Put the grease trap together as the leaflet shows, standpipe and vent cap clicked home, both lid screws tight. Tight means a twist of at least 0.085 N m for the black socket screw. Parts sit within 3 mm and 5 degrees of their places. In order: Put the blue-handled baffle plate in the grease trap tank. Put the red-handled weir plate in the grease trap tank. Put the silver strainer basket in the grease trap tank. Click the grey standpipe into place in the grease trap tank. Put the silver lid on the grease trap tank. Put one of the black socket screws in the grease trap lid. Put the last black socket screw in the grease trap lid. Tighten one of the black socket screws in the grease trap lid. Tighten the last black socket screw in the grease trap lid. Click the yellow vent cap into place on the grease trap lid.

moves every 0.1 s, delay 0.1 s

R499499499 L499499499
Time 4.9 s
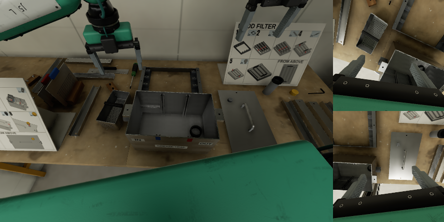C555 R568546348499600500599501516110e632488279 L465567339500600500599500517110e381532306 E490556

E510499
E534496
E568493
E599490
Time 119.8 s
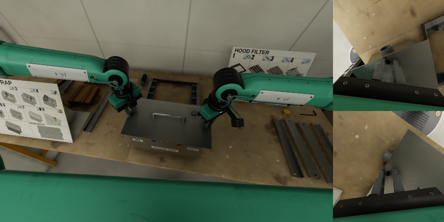C553 R544614319500600499419500442019e634559301 L463614334500600500562501578019e376535317 E503553

R500499499500444500500 L500499499500444500500e501497500
R500499499500444500500 L500499499500444500500
R500500499500445500500e501497500 L500499499500445501500
R500500499500445500500 L500499499500445501500
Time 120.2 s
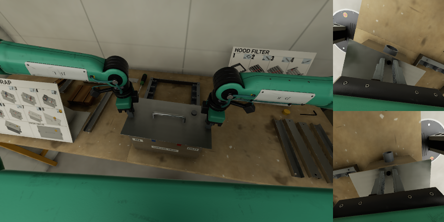C553 R544613319500600499489499401019e634558301 L463614334500600499484501599019e376533316 E503553

R500499499500444500500 L500499499501444500500e500498500
R500499499500444500500 L500499499501444500500
R500499499500444500500 L500499499500444500500e503497501
R500499499500444500500 L500500498500444501500
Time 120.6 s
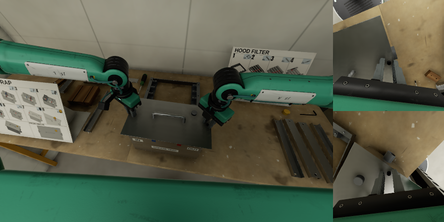C553 R544614319500600499573500432019e635557301 L463614334500600500411500545019e376533316 E503553

R500499499500444500500e499494501 L500499499500444501500
R500500499500444500500 L500500499500444500500
R500499499500444500500 L499499499500444500500e501498500
R500499498500444499500 L499499498500444500500
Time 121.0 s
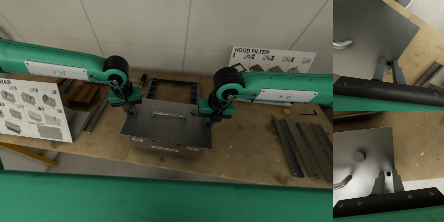C553 R544613319500600499600500499019e635555301 L463613334500600500404500474019e377532316 E503553

R500499498500444499500 L500499499500444501500
R500500499500448500500 L501500499500448501500e502496502
R500499500500468500500 L501499499500468500500
R500499499500489500500 L500499499500488500500
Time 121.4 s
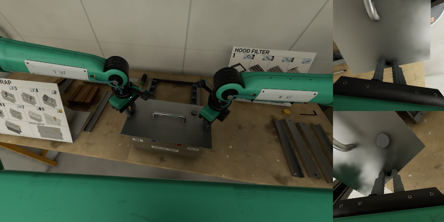C553 R544614319500600499573500569019e635555301 L463614334500600500449499414019e377531316 E503553

R500499498500498500500 L500499499500498500500
hold
hold
R500500499500524500481 L500500499500524500481
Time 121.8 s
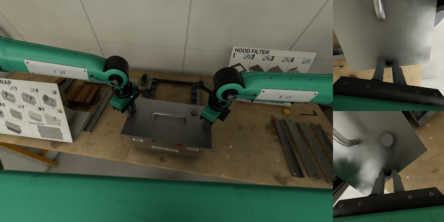C553 R544613319500600499569500572019e635555301 L463614334500600499453499412019e377531316 E503553

R500500499500547500500e498500501 L499500499500547500500
R500499499501555500500 L499499499500555499500
R499499499501556500500 L500499499500555499500e499501500
R499499499500556500500 L500499499501556500500
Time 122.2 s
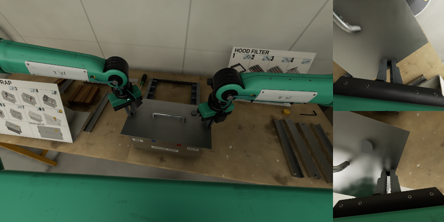C553 R544614319501600500599500515009e635555301 L463614334500600499409500458008e377532316 E503553

R499499499500556501500 L500499500501556500500
R499499499500556501500e500502500 L500499500500556499500e499502500
R499499499501556501500 L501499500500556499500
R499499499501556501500 L501499500500556499500
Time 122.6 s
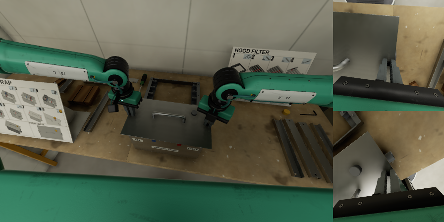C553 R544614319501600499577499436009e635556301 L463614334499600499408500539008e376532316 E503553

R499499499500556501500e500502500 L501499499500556499500e501502501
R499499499500555501500 L502499499500556499500
R499499499501555501500 L502499499500556499500
R499499499501556501500 L502499499500556498500e500502500
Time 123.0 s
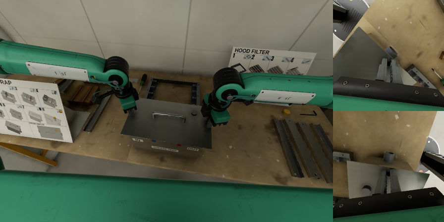C553 R544614319501600499495499400009e635558301 L463614334498600499478500597008e377534317 E503553

R499499499501556501500 L502499498500556498500
R499499499500556501500e500501500 L502499498500556499500
R499499499500556501500 L502499498500556499500
R499499499501556500500 L502499498499556499500
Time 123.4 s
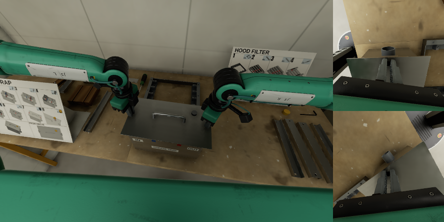C553 R544614319500600499429500430009e635559300 L463614334499600500549500587008e376534316 E503553

R499499499501556500500 L502499497499556499500e502500501
R499499499501556501500e500502500 L502499497500556499500
R499499499501556501500 L502499497500556500500
R499499499500556501500 L501499497499556500500
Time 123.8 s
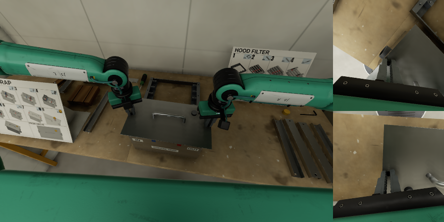C553 R544614319501600500400501506009e635560300 L463614334500600500597500523008e376534316 E503553

R499499499500556501500e499504500 L501499497499556500500
R499499499500556501500 L501499497499556499500
R499499499500548500514 L500499497499548499514e500500500
R499499499500510500510 L500499497500510500510
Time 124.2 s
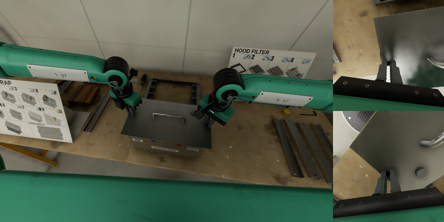C553 R544614319500600499436501577010e635562300 L463614334500600500583500444008e375536316 E503553

R500499499500470500500e499495501 L500499497500469500500
R500499499500450500500 L500499498500448500500
R500499499500446500500 L500499499500444500500
R500500499500447500500 L500499499500445500500e503497501
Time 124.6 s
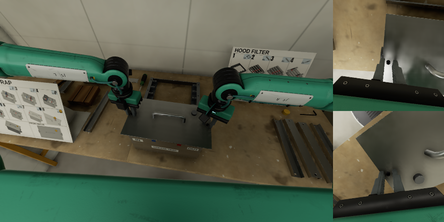C553 R544614319500600499406501535019e634560301 L463614334500600500600500495018e375536316 E503553

R500499499500447500500 L500499499500445500500
R500499499500447500500 L500499499500444500500
R500499499500447500500e500496500 L500500499500444500500e502500501
R500499499500446500500 L500500499500445500500
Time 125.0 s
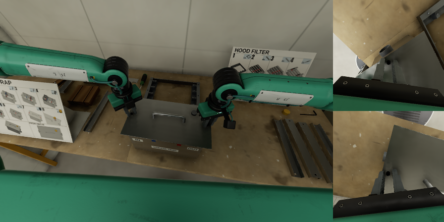C553 R544614319500600499406500467019e634560301 L463614334500600500578500563018e376535316 E503553

R500499499500446500500 L500499499500445500500
R500500499500447500500 L500499498500444500500e503497501
R500500499500447500500 L500499499500444500500
R500499499500447500500 L500499499500445500500
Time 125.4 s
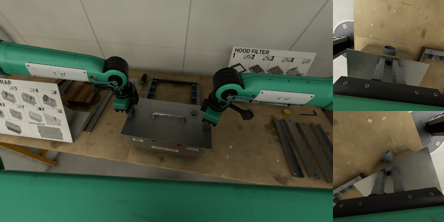C553 R544614319500600499458500409019e635559301 L463614334500600500506500600018e376534316 E503553

R500499499500447500500e500495500 L500499499500445500500e503499501
R500499499500447500500 L500499499500445501500
R500499498500447500500 L500499499500445501500
R500499498500446500500 L500499499500444500500e500499500
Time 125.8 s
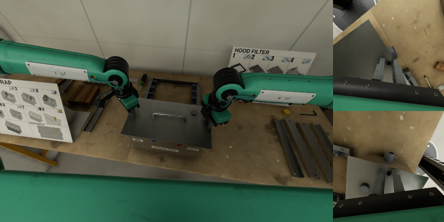C553 R544614319500600500545500410019e635557301 L463614334499600499424500565018e376533317 E503553

R500499499500446500500 L500499499501444500500
R500499499500447500500 L500499499500445501500
R500500499500447499500e499496501 L500500499500445500500e503497501
R500500499500447499500 L500499499500444500500
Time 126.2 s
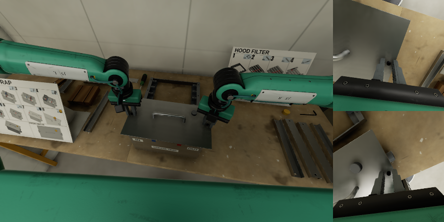C553 R544614319500600499592500460019e635557301 L463614334500600499400500498018e377533317 E503553

R500499499500447500500 L500499499500444501500
R500499499500447500500 L500499499500445501500
R500499499500450500500 L500499499500449500500e501497500
R500499499500469500500 L500500498500468500500
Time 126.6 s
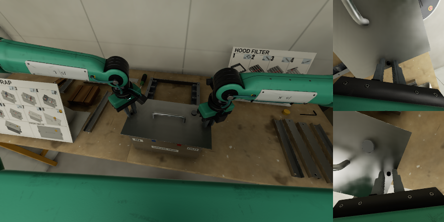C553 R544614319500600500593500537019e635556301 L463614334500600499434499425018e377532317 E503553

R500499499500489500500 L500499498500488500500
L500499499
hold
hold
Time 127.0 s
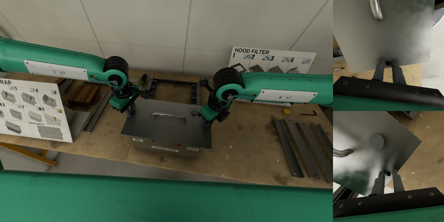C553 R544614319500600499584500554019e635555301 L463614334500600499450499414018e377531316 E503553

hold
R500499499500520500481e498499501 L500499499500522500482
R500499499500539500500 L500499499500544500500
R500500499500547500500 L500500499501552500500
R499500498500548500500e499502501 L500500499501553499500
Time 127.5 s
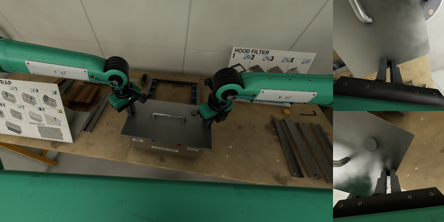C553 R544614319500600499598500520009e635556301 L463614334499600499419499441009e377532317 E503553

R499500498500548500500 L500500499500553499500
R499500498500547500500 L500500499500553500500e501501501
R499500498500547501500 L501500499500553500500
R499500498501548501500e499502500 L501500499500553499500
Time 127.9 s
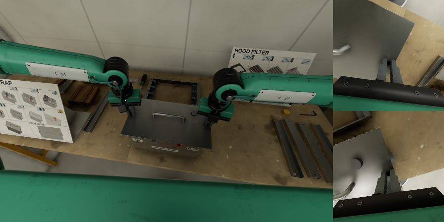C553 R544614319501600499591499458009e635556301 L463614334499600500400500507009e377533316 E503553

R499500499501548501500 L501500499500553499500
R499500499500544501500 L501500499500549499500e501502501
R499500499500527501500 L501500499500531499500
R499500499500510500500
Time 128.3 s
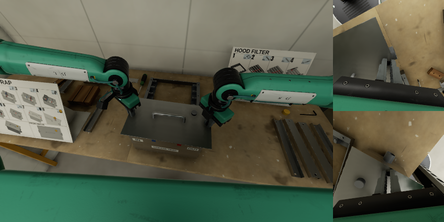C553 R544614319501600500543499410009e635557301 L463614334499600500433500574009e376533317 E503553

hold
hold
R499500499500514501500 L501500499500514499500
R499500499500528501500 L501500499500529499500
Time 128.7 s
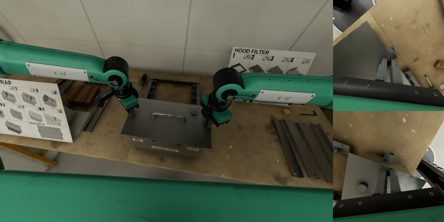C553 R544614319501600500534499406009e635557301 L463614334499600500441500581009e376533317 E503553

R499500499500534501500e500501500 L502500499500534499500e501500501
R499500499501532501500 L502500498500532500500
R499500499501520501500 L502500498500520500500
R499500499500507500500 L502500498500508499500
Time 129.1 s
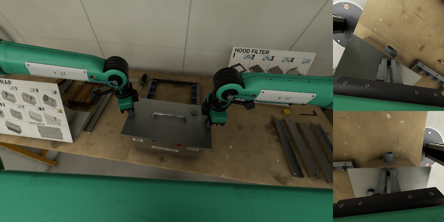C553 R545614319501600500490500401009e635558301 L463614334499600500482500598009e376533317 E503553

R499500499500501500500
hold
hold
R499500499500514501500 L502499498499514499500
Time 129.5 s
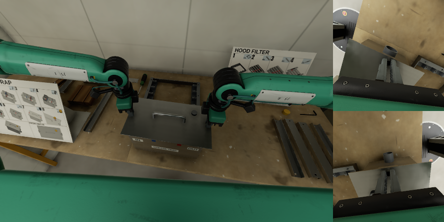C553 R545614319501600499483500402009e635558301 L463614334499600500490500599009e376533316 E503553

R499500499500528501500 L502499498499528499500
R499500499501534501500 L502499498500534499500
R499500499501532501500e499500501 L502499498500532499500e501500501
R499500499500520501500 L502499498500520500500
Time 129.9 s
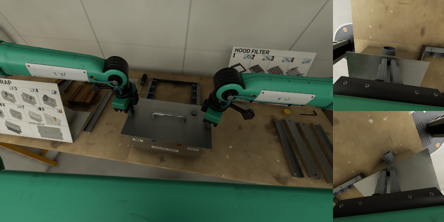C553 R545613319501600500441500419009e635558300 L463614334500600500534500594009e376534316 E503553

R499500499500507501500 L502499498500507500500
hold
hold
R499500499500514500500 L501499498499514499500
